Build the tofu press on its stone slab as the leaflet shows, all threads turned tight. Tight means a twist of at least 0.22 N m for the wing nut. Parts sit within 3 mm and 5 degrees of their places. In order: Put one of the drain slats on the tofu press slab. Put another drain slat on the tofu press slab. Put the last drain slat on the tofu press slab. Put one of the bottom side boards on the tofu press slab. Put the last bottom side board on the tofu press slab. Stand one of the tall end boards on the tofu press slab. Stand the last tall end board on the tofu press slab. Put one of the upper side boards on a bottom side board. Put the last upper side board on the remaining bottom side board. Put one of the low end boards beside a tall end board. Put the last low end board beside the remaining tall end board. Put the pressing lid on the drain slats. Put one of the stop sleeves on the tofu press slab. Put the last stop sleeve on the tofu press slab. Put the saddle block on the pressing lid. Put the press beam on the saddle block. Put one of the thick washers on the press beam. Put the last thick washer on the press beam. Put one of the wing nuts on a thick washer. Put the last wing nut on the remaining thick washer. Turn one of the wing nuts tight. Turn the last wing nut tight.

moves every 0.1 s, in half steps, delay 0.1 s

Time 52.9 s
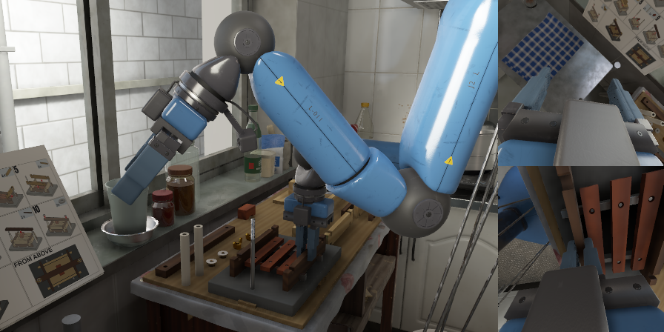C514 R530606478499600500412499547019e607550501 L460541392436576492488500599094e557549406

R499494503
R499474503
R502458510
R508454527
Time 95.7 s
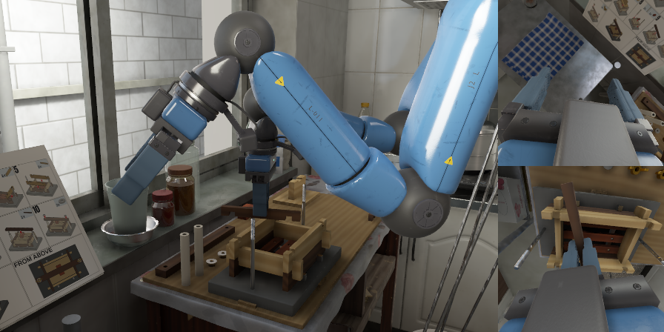C514 R506583475500600501529500596011e581541495 L460541392436576492488500599094e557549406

R505528442500536500500
R502532471498522501500
R499530492498510501500
R501520502
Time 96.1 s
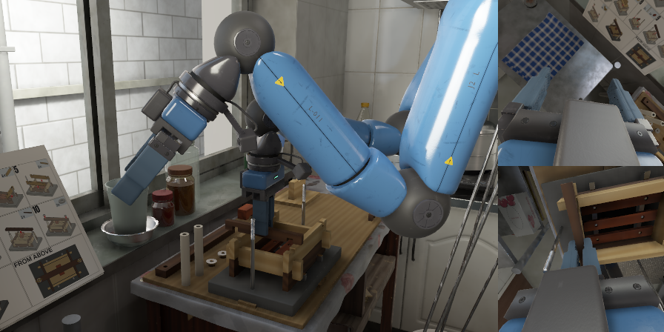C514 R506589466500600501546499589011e581541492 L460541392436576492488500599094e557549406

hold
hold
hold
hold
R499504503497500499500
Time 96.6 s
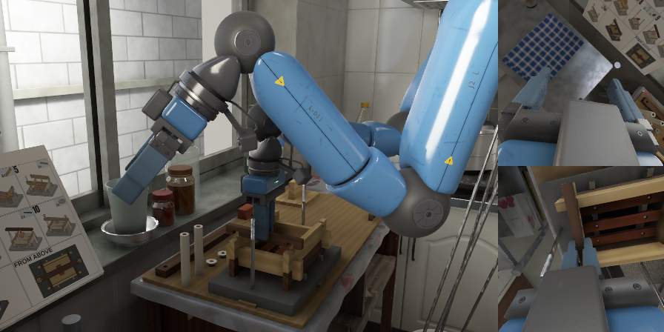C514 R506590467500600500546500589011e582541492 L460541392436576492488500599094e557549406

R498510501
R499512503
R501510502
R501510502
